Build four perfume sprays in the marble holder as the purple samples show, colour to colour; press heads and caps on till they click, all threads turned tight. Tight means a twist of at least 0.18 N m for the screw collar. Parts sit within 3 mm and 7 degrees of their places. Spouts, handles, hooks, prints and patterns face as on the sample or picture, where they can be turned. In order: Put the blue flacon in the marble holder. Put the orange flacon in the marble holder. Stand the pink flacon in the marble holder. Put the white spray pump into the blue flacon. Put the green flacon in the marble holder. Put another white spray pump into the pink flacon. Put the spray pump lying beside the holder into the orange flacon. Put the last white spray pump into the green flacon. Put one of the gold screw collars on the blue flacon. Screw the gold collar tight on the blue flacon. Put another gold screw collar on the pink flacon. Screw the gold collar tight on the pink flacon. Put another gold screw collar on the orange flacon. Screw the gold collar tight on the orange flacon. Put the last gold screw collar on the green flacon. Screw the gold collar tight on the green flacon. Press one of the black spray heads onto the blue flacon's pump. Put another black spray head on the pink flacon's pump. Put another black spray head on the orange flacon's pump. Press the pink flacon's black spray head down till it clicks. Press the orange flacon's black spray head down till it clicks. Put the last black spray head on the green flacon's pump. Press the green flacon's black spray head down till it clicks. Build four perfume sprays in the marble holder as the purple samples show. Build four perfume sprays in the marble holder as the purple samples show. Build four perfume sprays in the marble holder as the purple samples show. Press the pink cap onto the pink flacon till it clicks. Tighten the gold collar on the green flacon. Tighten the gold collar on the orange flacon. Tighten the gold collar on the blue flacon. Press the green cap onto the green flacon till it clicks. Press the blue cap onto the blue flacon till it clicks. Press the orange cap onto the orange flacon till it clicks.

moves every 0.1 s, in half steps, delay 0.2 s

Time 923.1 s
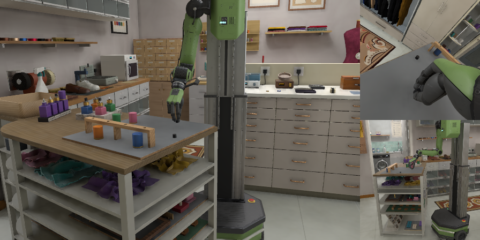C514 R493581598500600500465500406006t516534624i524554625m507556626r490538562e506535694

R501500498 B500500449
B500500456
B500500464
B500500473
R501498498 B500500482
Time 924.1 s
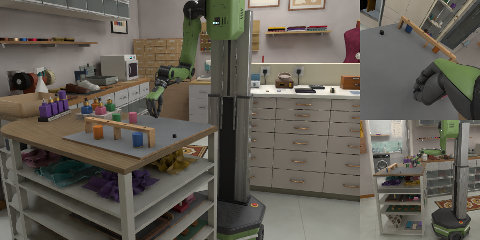C514 R469581620500600500443500418006t516534624i524554625m507556626r490538562e507535709

hold
hold
R486492492500504500500
R470484484498510499500
R448474476496516499500
R433468473496522499500
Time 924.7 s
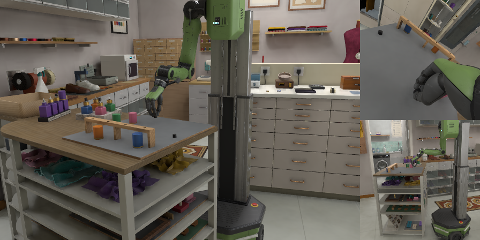C514 R467580619500600500441500419006t516534624i524554625m507556626r490538562e506535709

R422460472496526499500
R413456474496528499500
R409456480496532499500
R406456488496534499500
R405458497497534500500
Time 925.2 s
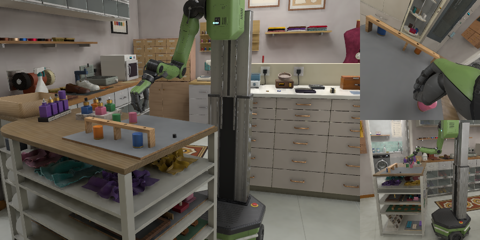C514 R449571612500600496426497433006t516534624i524554625m507556626r490538562e494532700

R403458506497536500500
R402460515498538499500
R405464521498540499500
R409468529501540498500
R413472534501540498500
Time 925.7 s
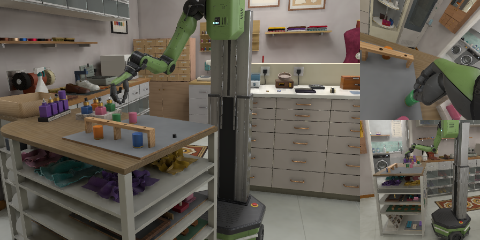C514 R425561612499600494408497460006t516534624i524554625m507556626r490538562e479525693

R418476540501540498500
R424478547500540500500
R429480553500540500500
R433484554501540498500
R439486555501542498500
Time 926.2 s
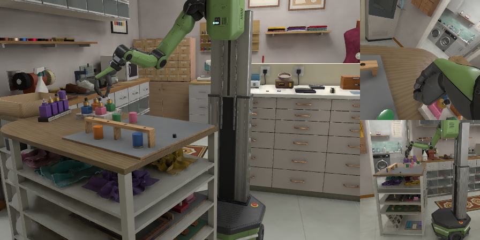C514 R404555621499600494400499495006t516534624i524554625m507556626r490538562e467517690

R444488559501542498500
R450492561501540498500
R455494561501540498500
R460496565503540500500
R464498565503540500500
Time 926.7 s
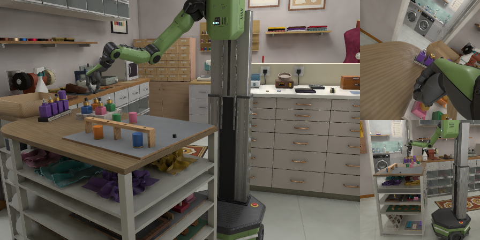C514 R389552636499600495405501531006t516534624i524554625m507556626r490538562e459510690

R470498564504540498500
R475500563504540498500
R478502563503540500500
R483504563503540500500
R487504564503540500500
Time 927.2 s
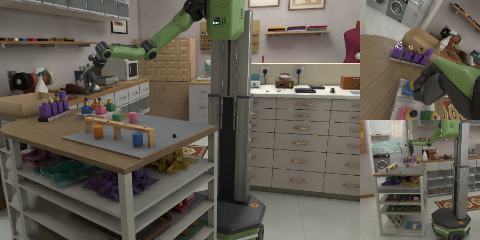C514 R381552652499600497422501562006t516534624i524554625m507556626r490538562e454505691

R491506565504540501500
R496508561504540501500
R501512554506536499500
R503512548506532499500
R505516545504530501500
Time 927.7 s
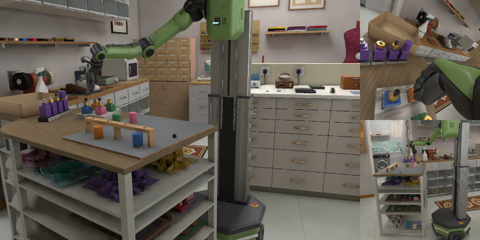C514 R378554667499600501448499585006t516534624i524554625m507556626r490538562e451501691

R505516538504526501500
R507518532503522500500
R507514525503516500500
R506512519503512500500
R505506511
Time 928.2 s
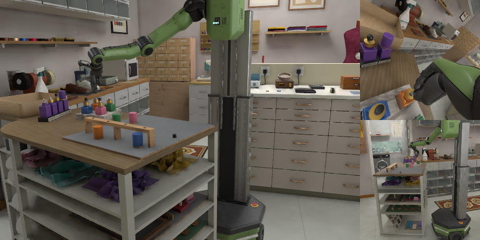C514 R379558677500600504469496595006t516534624i524554625m507557626r490538562e450499690

R502502504
hold
hold
R492506501496500495500
R487510501492500490500
R488510499
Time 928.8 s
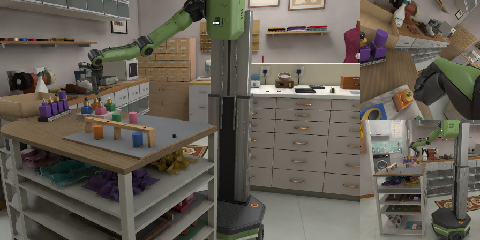C514 R380559679500600505473495596006t516535624i524553625m507557626r490538562e450499690

R497508498497498498500
R500508500
hold
R502502501
hold
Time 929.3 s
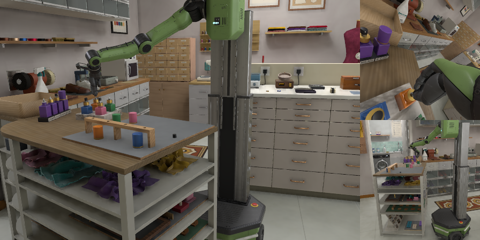C514 R378562679505600501472500596006t516535624i524553625m507557626r490538562e448496686

hold
hold
R500502500
R502506501
R502508501
R502508501
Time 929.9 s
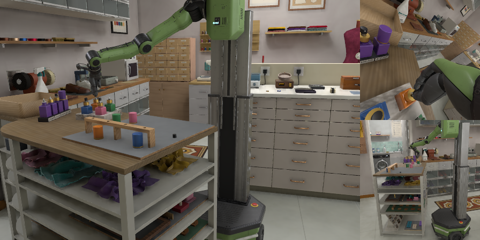C514 R378562679504600501472500596006t516535624i524553625m507557626r490538562e448496686

R502508501
hold
hold
R500510500498500499500
R498512499497500500500
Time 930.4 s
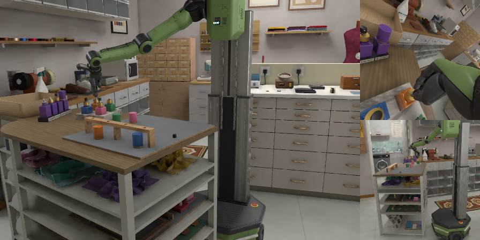C514 R378563680504600501472500596005t516535624i524553624m507557626r490538562e448496686

R498512499
R501514498
hold
hold
hold
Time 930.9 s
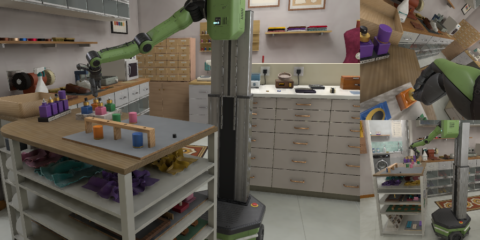C514 R378563679504600499472502596005t516535624i524553624m507557625r490538562e448495685

R500514500
R500518500
hold
R501516498500500500500
hold
hold
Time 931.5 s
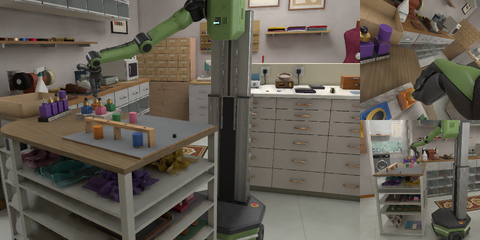C514 R378563679503600499472502596005t516535624i524553624m507557625r490538562e448495685

R501508498
R500502497501500498500
R500500497
hold
hold
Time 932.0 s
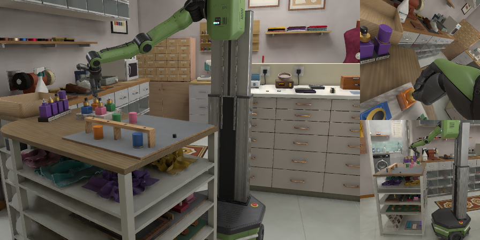C514 R378563679503600499473502596005t516535624i524553624m507557625r490538562e448495685

hold
R502506501
R502510501
R503512500
R503516500
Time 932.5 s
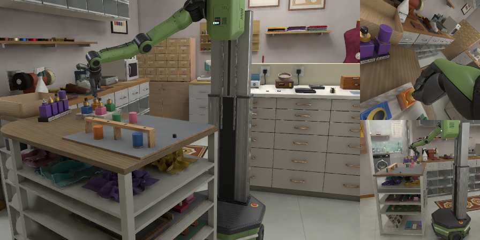C514 R378563679504600500473501596005t516535624i524553624m507557625r490538562e448495685

R503518500
R501520498
R501522498
Re503504495
R503522500500498497500e503500495
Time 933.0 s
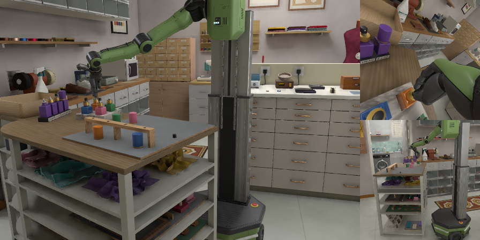C514 R378564679503600499473502596005t516535624i524553624m507557625r490538562e448495685

Rr500498502
R503518500
Rr500498502
Rr500498502
Rm499493497
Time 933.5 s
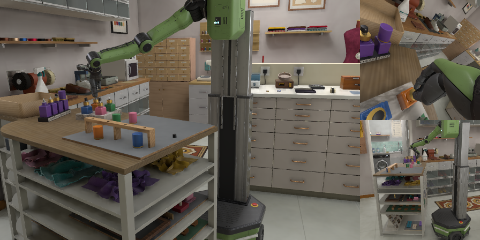C514 R378564679503600499472502596005t517534624i524553624m507557625r490536564e448495685

Rr501498502
R503522500500500500500
R503524500
hold
hold
hold
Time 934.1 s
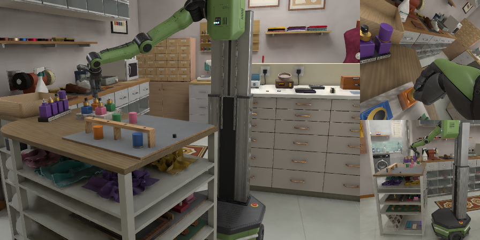C514 R378565679503600498472503596005t516535624i524553624m506558625r491533567e448495685

R503514500
R503510500
R503506500502500497500
R502502501
hold
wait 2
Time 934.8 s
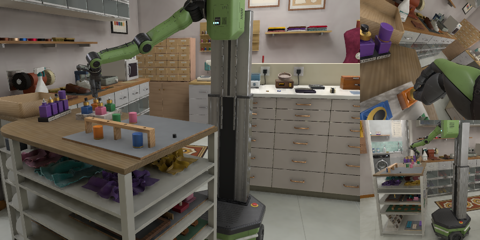C514 R378564679504600499472502596005t516535624i524553624m506558625r491533567e448495685

Rt500509497i499497499m500495498
Rt500499500i500499500m500499500
Rt500498500i500501500m500501500
Rt500498500i500503500m500503500
R503504500t500497500i500504500m500504500
Rt499493500i501511500m500508500r500502500
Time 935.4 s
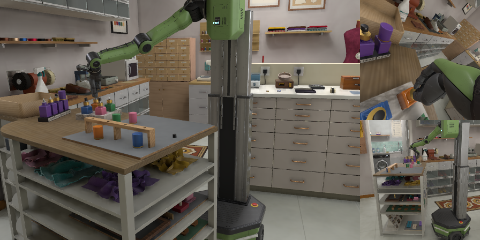C514 R378564679504600499472502596008t517533624i524554625m506559626r491533567e448495685

Rt499493500i501513500m500507500r499504500
Rt499496500i499510500r499505500
Ri499504501r499504500
Ri499500501
hold
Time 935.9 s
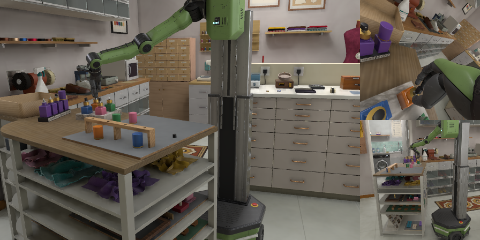C514 R378565679504600499472502596027t516526624i525568625m506568626r490537567e449496685

Rr500501500
hold
hold
R502498501
R504500501502500501500
hold
R503500500500500500500
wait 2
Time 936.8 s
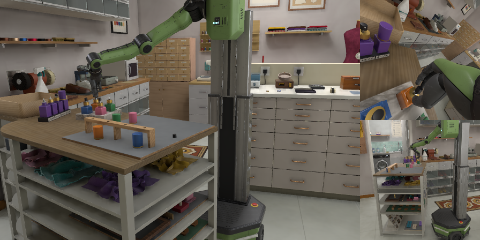C514 R378565679504600500472501596028t515526624i524568626m506568626r490540567e449496686

hold
Rt500503500i498495500m498494500
hold
Ri498495500m498494500
Ri499494500m499494500
hold
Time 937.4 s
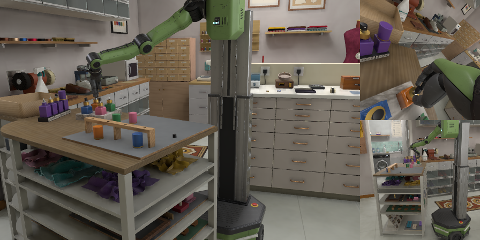C514 R378565679504600500472501596021t515528624i522564626m505564626r490540567e449496685

Ri499493498
Ri499493498
Ri499493498
Ri500498499
Ri500503501
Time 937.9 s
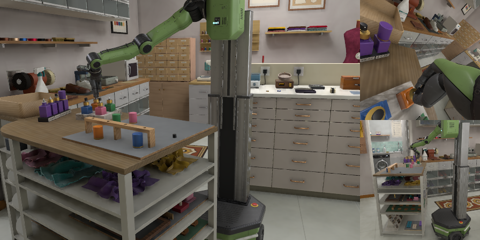C514 R378565679504600500472501596014t515529624i521556625m504558626r490540567e449496685

Ri501508502
Ri501505501
Ri500501500
Ri500499500
hold
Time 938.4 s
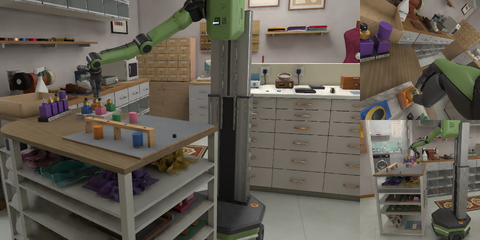C514 R378565679504600500472501596015t515529624i521559625m504558626r490540567e449496685

hold
hold
hold
hold
hold
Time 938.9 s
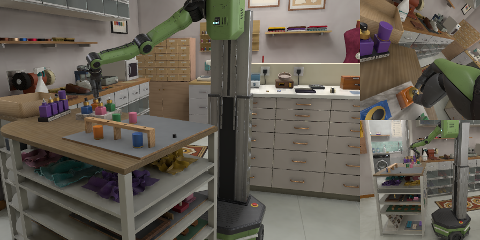C514 R378565679504600500472501596015t515529624i521558625m504558626r490540567e449496685

hold
hold
hold
hold
hold
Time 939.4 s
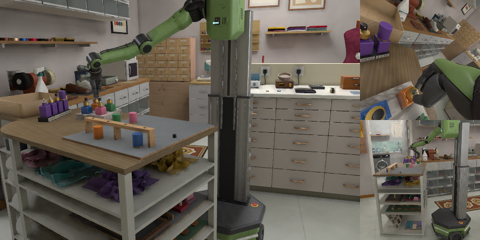C514 R378565679504600500472501596015t515529624i521558625m504558626r490540567e449496685

hold
hold
hold
hold
hold
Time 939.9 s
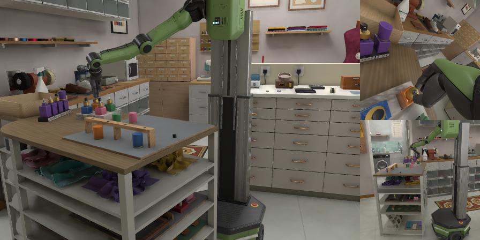C514 R378565679504600500472501596015t515529624i521558625m504558626r490540567e449496685

hold
hold
hold
R496486509503502500500
R491470523506502502500
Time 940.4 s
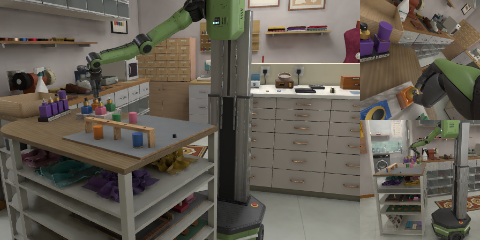C514 R378565679504600500472501596015t515529624i521558625m504558626r490540567e449496685

R484454540511504505500
R482448553513504506500
R477446567516502509500
R476452576518500510500
R477456582520498509500
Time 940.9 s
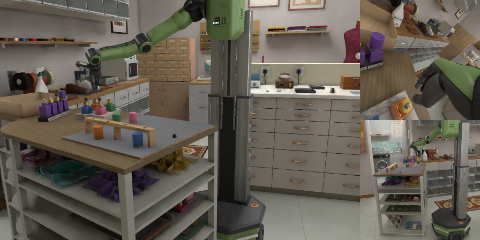C514 R375557687501600506475494597015t515529624i521558625m504558626r490540567e447495691

R478458580520496509500
R481460572520496509500
R484464565519496508500
R488466555517496507500
R491470545515496506500
